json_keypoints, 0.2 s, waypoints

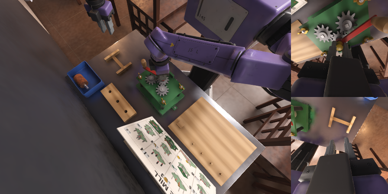R 495 -278 261, 0 1 -100, 54 -84 -1, 28. L 414 22 177, -10 5 -99, -53 -85 1, 21. Base. Camera 633 249 736, -16 -32 -93, -80 59 -6
{"right": {"points": [495.0, -278.8, 381.5, 482.2, -257.5, 261.6, 508.4, -298.0, 261.3]}, "left": {"points": [425.9, 16.5, 296.1, 403.6, 4.6, 177.1, 425.0, 39.2, 176.6]}, "base": [0.0, 0.0, 0.000]}

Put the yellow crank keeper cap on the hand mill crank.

{"right": {"points": [495.0, -278.8, 381.5, 472.8, -243.0, 261.7, 517.8, -312.4, 261.2]}, "left": {"points": [426.0, 16.1, 296.0, 393.7, -11.8, 177.2, 435.0, 54.8, 176.2]}, "base": [0.0, -0.1, 0.000]}
